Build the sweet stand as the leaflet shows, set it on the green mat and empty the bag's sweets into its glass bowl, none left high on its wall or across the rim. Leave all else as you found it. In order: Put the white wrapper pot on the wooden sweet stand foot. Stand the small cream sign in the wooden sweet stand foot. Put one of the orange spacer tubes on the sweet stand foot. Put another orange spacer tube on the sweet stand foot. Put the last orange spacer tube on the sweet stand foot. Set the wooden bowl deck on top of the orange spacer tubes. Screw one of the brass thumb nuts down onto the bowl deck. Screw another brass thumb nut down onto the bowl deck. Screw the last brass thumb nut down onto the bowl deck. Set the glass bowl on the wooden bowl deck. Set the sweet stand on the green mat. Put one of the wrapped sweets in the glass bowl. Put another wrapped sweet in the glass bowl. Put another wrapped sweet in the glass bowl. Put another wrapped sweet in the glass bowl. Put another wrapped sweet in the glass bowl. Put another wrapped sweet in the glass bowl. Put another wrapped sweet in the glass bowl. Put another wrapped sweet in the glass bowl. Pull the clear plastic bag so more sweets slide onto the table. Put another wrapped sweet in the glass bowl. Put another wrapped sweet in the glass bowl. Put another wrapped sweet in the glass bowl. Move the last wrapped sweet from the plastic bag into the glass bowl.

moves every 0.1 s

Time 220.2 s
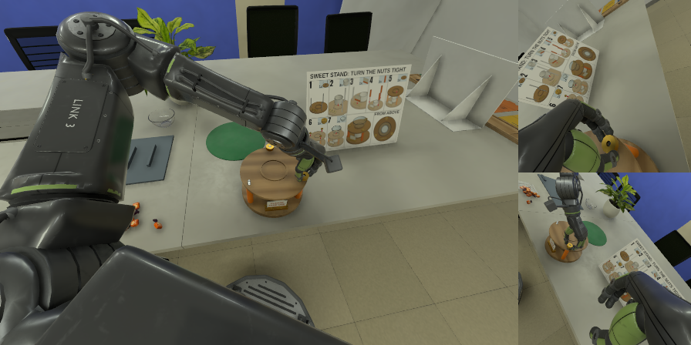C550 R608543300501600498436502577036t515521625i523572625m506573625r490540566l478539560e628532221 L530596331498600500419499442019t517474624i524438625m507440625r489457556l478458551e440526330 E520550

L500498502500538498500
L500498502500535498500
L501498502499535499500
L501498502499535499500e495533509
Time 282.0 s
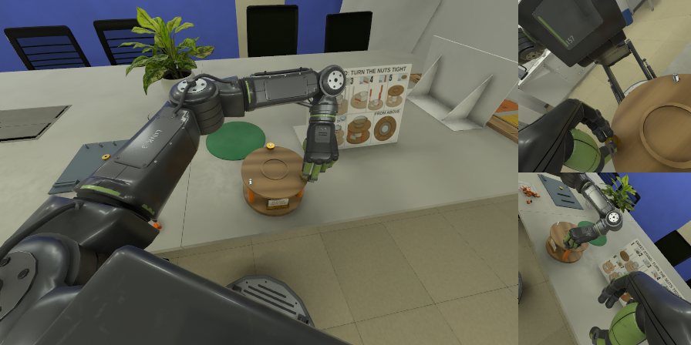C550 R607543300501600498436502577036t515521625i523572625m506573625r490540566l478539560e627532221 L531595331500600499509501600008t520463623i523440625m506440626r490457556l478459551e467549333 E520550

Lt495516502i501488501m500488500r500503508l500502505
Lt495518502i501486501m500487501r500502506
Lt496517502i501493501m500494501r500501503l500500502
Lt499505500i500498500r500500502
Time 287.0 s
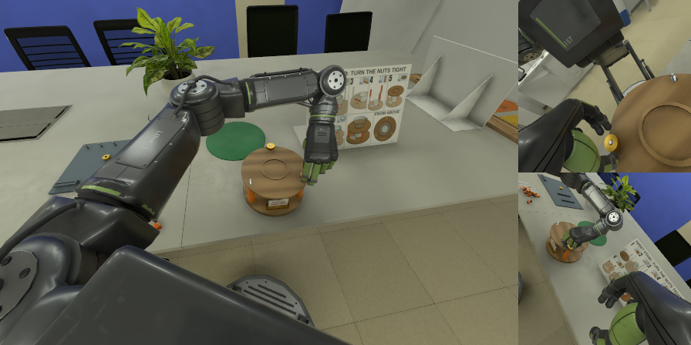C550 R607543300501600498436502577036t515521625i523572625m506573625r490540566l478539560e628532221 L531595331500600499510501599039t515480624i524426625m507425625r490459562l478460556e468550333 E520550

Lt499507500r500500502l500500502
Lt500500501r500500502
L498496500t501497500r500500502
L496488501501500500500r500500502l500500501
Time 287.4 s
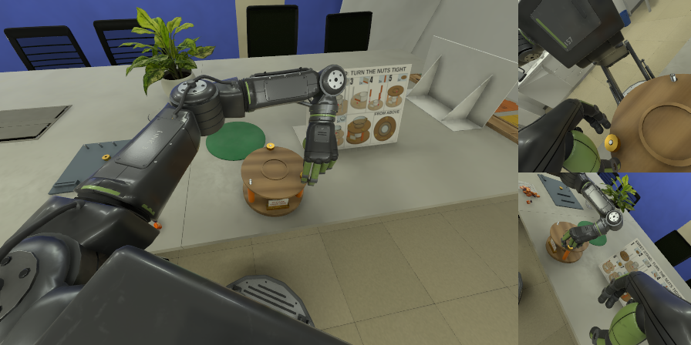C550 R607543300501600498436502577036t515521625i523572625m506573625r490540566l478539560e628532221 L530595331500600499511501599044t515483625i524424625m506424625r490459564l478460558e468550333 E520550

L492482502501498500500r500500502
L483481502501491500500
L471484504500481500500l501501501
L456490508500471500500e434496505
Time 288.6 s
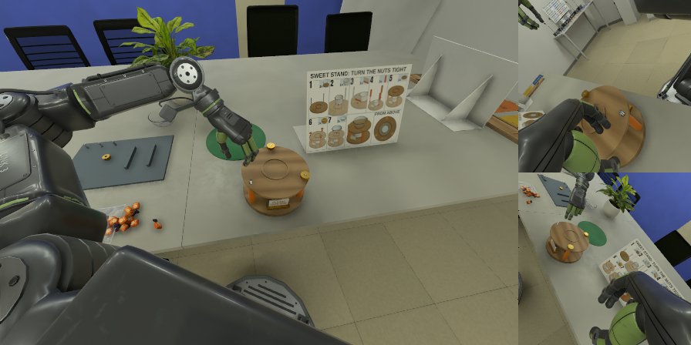C550 R608543300501600498436502577036t515521625i523572625m506573625r490540566l478539560e628532221 L480590339501600500404501529043t515482624i524424625m506424625r490459566l479461559e396548316 E520550

L457504507500461501500
L458504506500461501500
L458505506500461500500
L457505506500460500500
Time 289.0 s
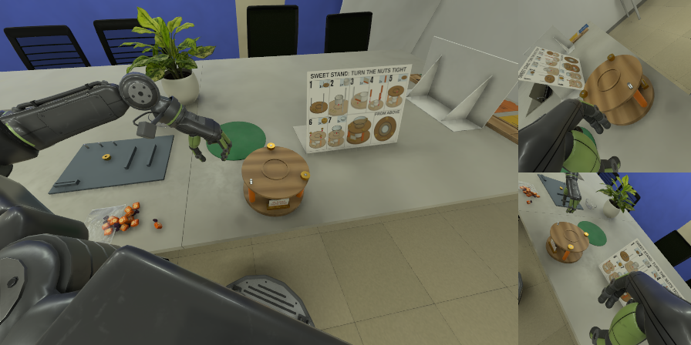C550 R608543300501600498436502577036t515521625i523572625m506573625r490540566l478539560e628532221 L464592342501600500402501479043t515482624i524424625m506424625r490459566l479461559e380552296 E520550

L457505506500460501500
L458505506500461501500
L458506507500461500500
L457506507500460500500e492508468
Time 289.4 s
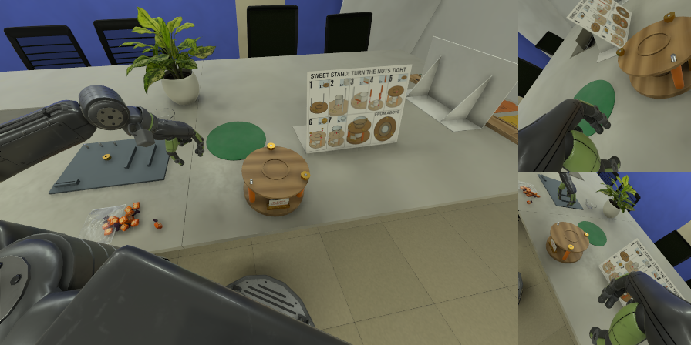C550 R608543300501600498436502577036t515521625i523572625m506573625r490540566l478539560e628532221 L443595345501600500437501423043t515482624i524424625m506424625r490459566l479461559e373555278 E520550

L456506507500460501500e495507474
L455507507500460501500e497507479
L454508508500460500500
L453509508499460500500
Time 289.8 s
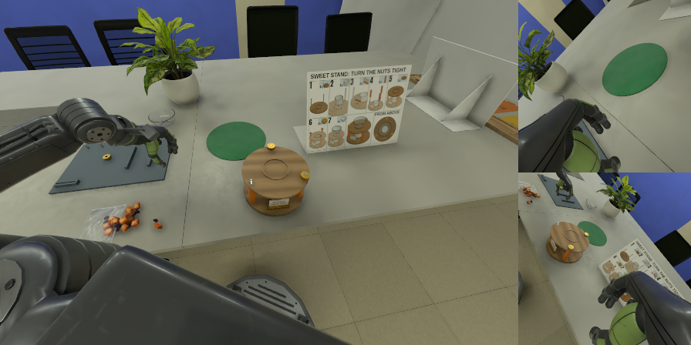C550 R608543300501600498436502577036t515521625i523572625m506573625r490540566l478539560e628532221 L424599348501600501491501400043t515482624i524424625m506424625r490459566l479461559e370558268 E520550

L451510508499461501500
L450511508500462501500
L453511508500466501500
L462512507499473501500e500501503
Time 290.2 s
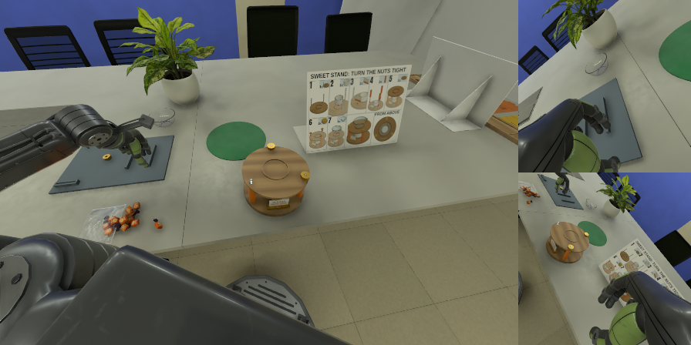C550 R608543300501600498436502577036t515521625i523572625m506573625r490540566l478539560e628532221 L403604351501600501543500410043t515482624i524424625m506424625r490459566l479461559e370558265 E520550

L474510505499481501500e500502504
L487506502
L497501501500497501500
hold
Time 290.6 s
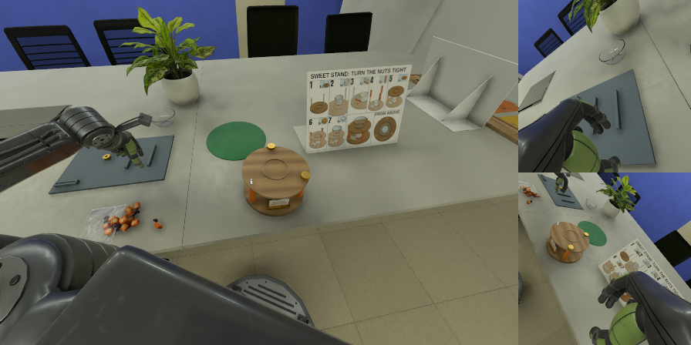C550 R608543300501600498436502577036t515521625i523572625m506573625r490540566l478539560e628532221 L398606352500600500554500416043t515482624i524424625m506424625r490459566l479461559e370558266 E520550

L501499500
hold
hold
L501500500
L502500500
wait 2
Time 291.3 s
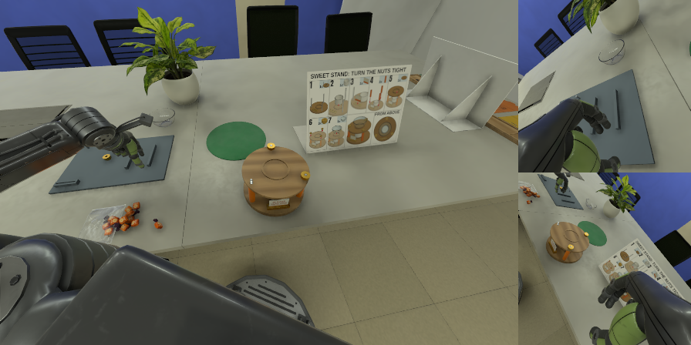C550 R608543300501600498436502577036t515521625i523572625m506573625r490540566l478539560e628532221 L399606352500600500554500416043t515482624i524424625m506424625r490459566l479461559e370558267 E520550

hold
B500504500
B500514500
B501527499
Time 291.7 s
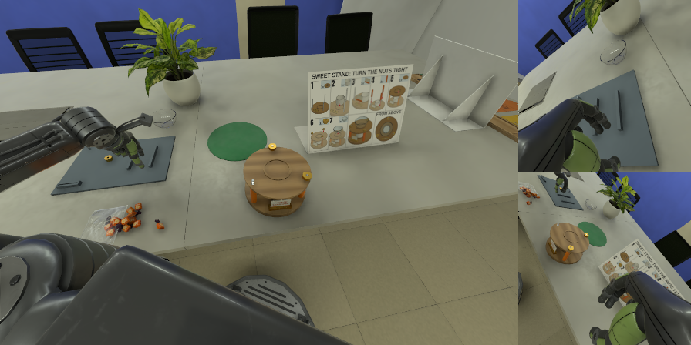C550 R608544300500600498436502577036t515521625i523572625m506573625r490540566l478539560e628532221 L398605352499600501554501416043t515482624i524424625m506424625r490459566l479461559e370558267 E520550

B501539499
B501548499
B501554499
B501559498
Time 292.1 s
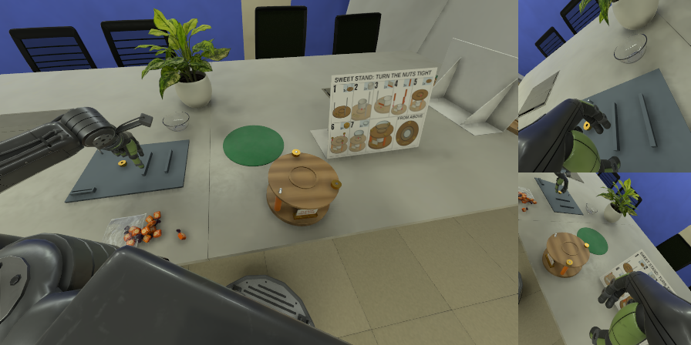C550 R607543300501600498436502577036t515521625i523572625m506573625r490540566l478539560e631532220 L398606352500600500554500416043t515482624i524424625m506424625r490459566l479461559e373558265 E520550

B501560498
B501558499
B501552499
B501544499
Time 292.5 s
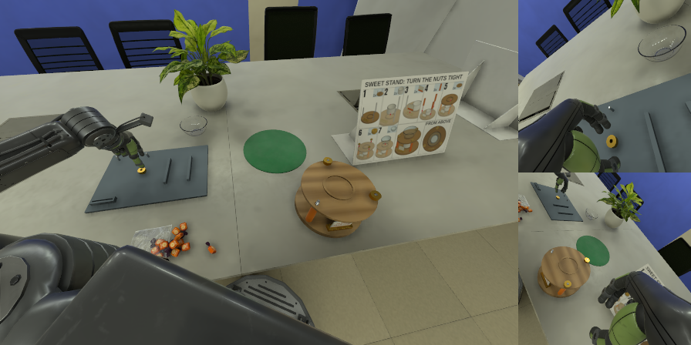C550 R608543300501600498436502577036t515521625i523572625m506573625r490540566l478539560e632532220 L399606352500600500554500416043t515482624i524424625m506424625r490459566l479461559e374558265 E520550

L503498499500500500500 B501534499
B501522499
B500510499
hold
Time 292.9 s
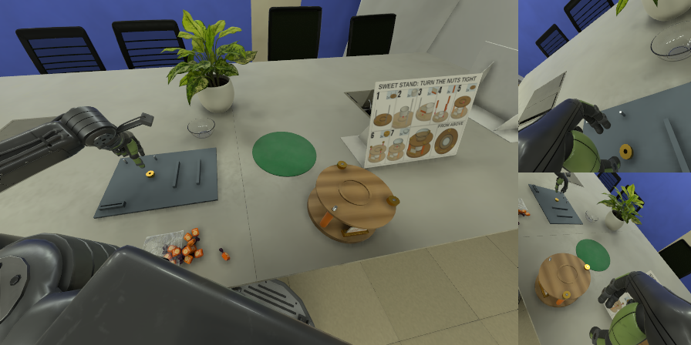C550 R609543300501600498436502577036t515521625i523572625m506573625r490540566l478539560e630532220 L400606352501600500554500416043t515482624i524424625m506424625r490459566l479461559e372558266 E520550

hold
hold
hold
hold
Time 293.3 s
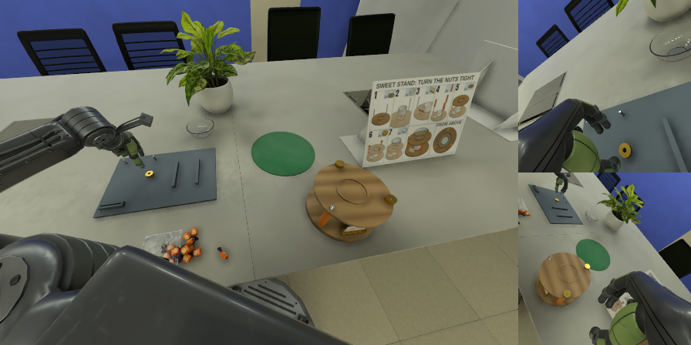C550 R608543300501600498436502577036t515521625i523572625m506573625r490540566l478539560e628532221 L399606352500600500554500416043t515482624i524424625m506424625r490459566l479461559e370558267 E520550

hold
hold
hold
L500512498
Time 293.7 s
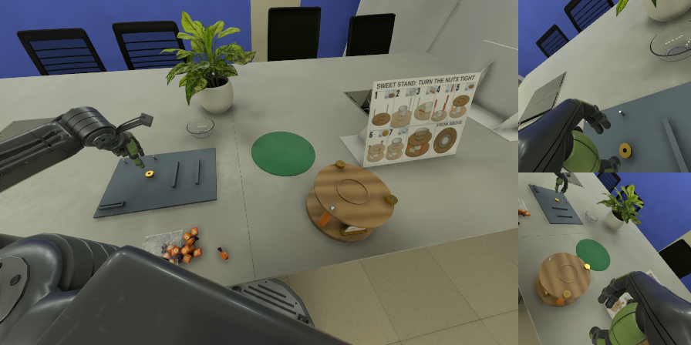C550 R608543300501600498436502577036t515521625i523572625m506573625r490540566l478539560e628532221 L399606352500600500554500416043t515482624i524424625m506424625r490459566l479461559e370558267 E520550

L499522497
L498517498500500501500
L499505499
hold
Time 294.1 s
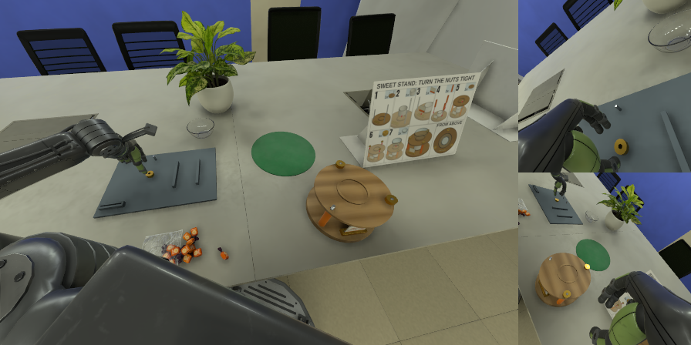C550 R608543300501600498436502577036t515521625i523572625m506573625r490540566l478539560e628532221 L398613351500600500554500416043t515482624i524424625m506424625r490459566l479461559e370557266 E520550

hold
L502507500
L502515501t500494499i500504499m500503499r500500499
L502519501t500498500i500503500m500503500r500501500
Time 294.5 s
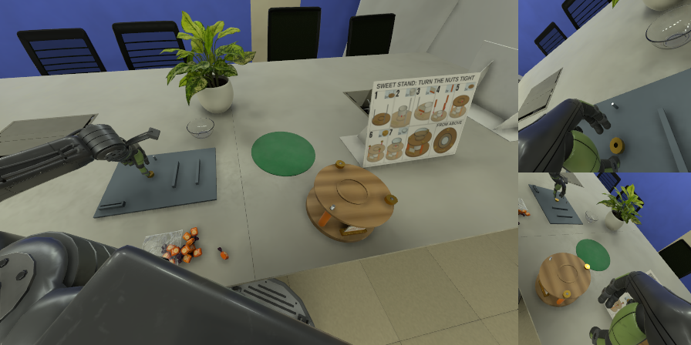C550 R608543300501600498436502577036t515521625i523572625m506573625r490540566l478539560e628532221 L399617352500600500554500416039t515479624i524426625m506425625r490460566l479461559e370557267 E520550

L502518501t500492499i500504499m500504499r500500499l500500499
L501515500t500502501i500499501m500499501r500500501l500500501
L500512500t500502501i500499501m500500501
L500506500i500499501m500499501l500500501
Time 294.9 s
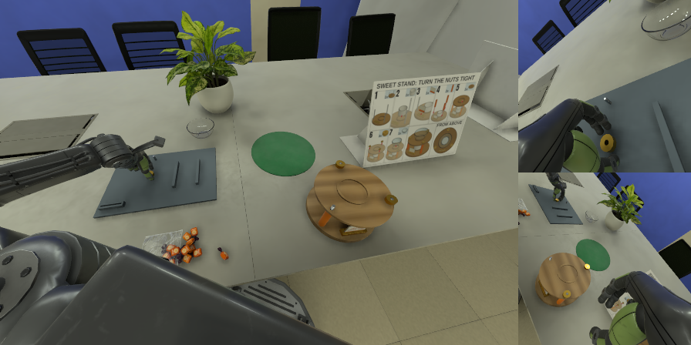C550 R608543300501600498436502577036t515521625i523572625m506573625r490540566l478539560e628532221 L399623352500600500554500416038t515479624i524426626m506426626r490460567l479461560e371557269 E520550

Lt500501500
hold
Lr500500499
Lt500495500i500507500m500506500
hold
Li500507499
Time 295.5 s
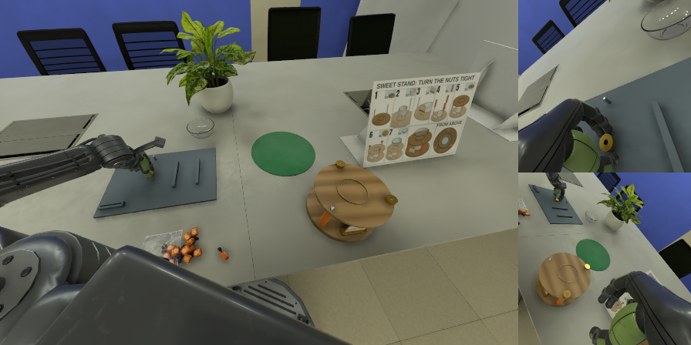C550 R608543300501600498436502577036t515521625i523572625m506573625r490540566l478539560e628532221 L399623352500600500554500416029t515476624i524433626m506432626r490460566l479461560e371557269 E520550

Lt500496500i500507499m500506499
Lt500496500i500506500m500506500
Lt500496500m500506500
Lt500501500i500505500m500499500
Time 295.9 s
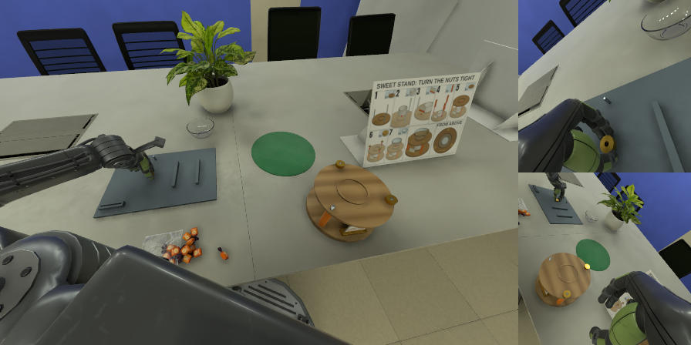C550 R608543300501600498436502577036t515521625i523572625m506573625r490540566l478539560e628532221 L399623352500600500554500416022t515474625i524438626m506436626r490460566l479461560e371557269 E520550

Lt500496499i500502499m500502499
Lt501489497i499504498m500505497r500500498l500500498
Lt501485496i499504498m500507497r500500497l501500497
L500498500t501489497m500505498
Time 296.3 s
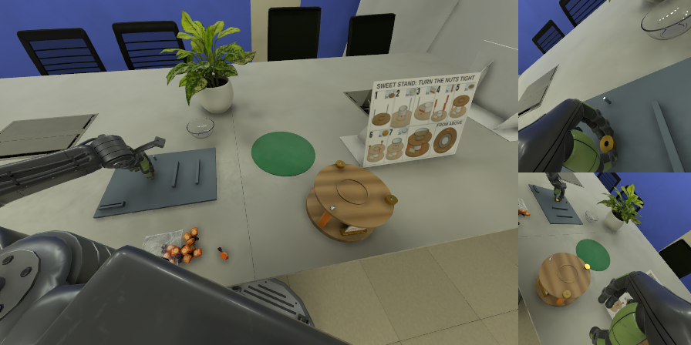C550 R608543300501600498436502577036t515521625i523572625m506573625r490540566l478539560e628532221 L399623352500600500554500416020t516472624i524439625m506436625r490460564l479461558e371557269 E520550

L501489500t501488497i499505498m500506498r500500497l501499497
L502479501r500500497
L510470505l500500498
L519464509500501500500i499505499r500500497l500500498
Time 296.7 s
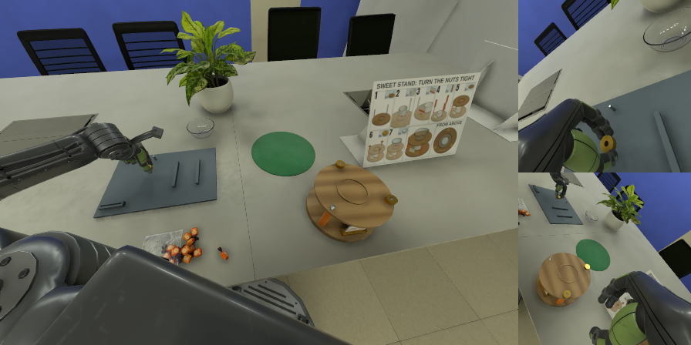C550 R608543300501600498436502577036t515521625i523572625m506573625r490540566l478539560e628532221 L402614353500600500554501416020t516472624i524439625m507436625r490460561l479460555e371557269 E520550

L534463515500502500500l500500498
L547464520500502500500r500499497l500499498
L555469522499503500500t501487497i499506498m499507498l500499498
L558474520499503500500t501486497i499507498l500499498
